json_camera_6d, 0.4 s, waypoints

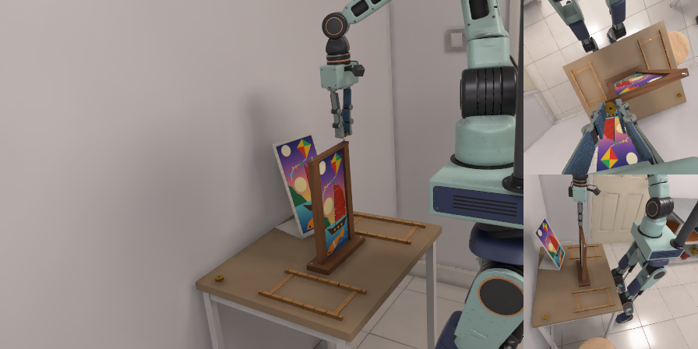R 228 -127 1387, 12 94 32, -71 30 -64, 23. Base. Camera 703, -12 -94 -32
{"arm": {"position": [0.228, -0.127, 1.387], "rotation": [0.694, 0.148, -0.704, -0.709, 0.305, -0.636], "gripper": 0.023}, "base": [0.000, 0.000, 0.000]}

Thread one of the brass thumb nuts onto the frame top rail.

{"arm": {"position": [0.230, -0.115, 1.391], "rotation": [0.669, 0.158, -0.726, -0.733, 0.299, -0.611], "gripper": 0.001}, "base": [0.000, 0.000, 0.000]}
